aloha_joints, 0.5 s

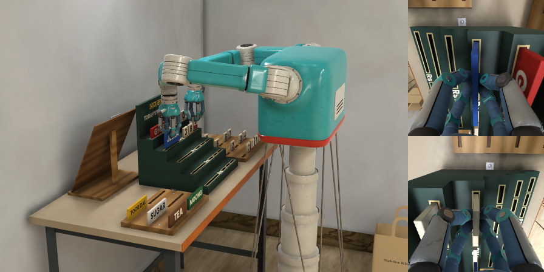R joints 81 37 -75 86 -93 85 109, 493 -118 981, 0 0 -100, -72 69 0, 8, tips 0 -11 122, 11 0 122, 0 11 122, -11 0 122. L joints 93 40 -93 88 -80 72 109, 490 128 981, 0 0 -100, 70 72 0, 8, tips 0 10 123, 12 0 123, 0 -12 122, -10 0 122. Torso joints 506. Base. Camera -454 2049 1618, 37 -88 -29, -92 -38 -1
[1.617, 0.696, -1.632, 1.532, -1.404, 1.253, 1.911, 0.07, 0.000, 0.010, 0.123, 0.012, 0.000, 0.123, 0.000, -0.012, 0.122, -0.010, 0.000, 0.122, 1.406, 0.646, -1.305, 1.504, -1.625, 1.488, 1.898, 0.07, 0.000, -0.011, 0.122, 0.011, 0.000, 0.122, 0.000, 0.011, 0.122, -0.011, 0.000, 0.122, 0.506, 0.000, 0.000, 0.000]

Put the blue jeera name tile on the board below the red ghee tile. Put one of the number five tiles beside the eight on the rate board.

[1.600, 0.688, -1.639, 1.524, -1.418, 1.238, 1.909, 0.00, 0.000, -0.007, 0.113, -0.012, 0.000, 0.107, 0.001, 0.011, 0.108, 0.011, 0.000, 0.108, 1.390, 0.639, -1.315, 1.499, -1.640, 1.471, 1.896, 0.00, 0.000, 0.004, 0.113, -0.010, -0.001, 0.108, -0.001, -0.010, 0.108, 0.010, -0.001, 0.108, 0.506, 0.000, 0.000, 0.000]
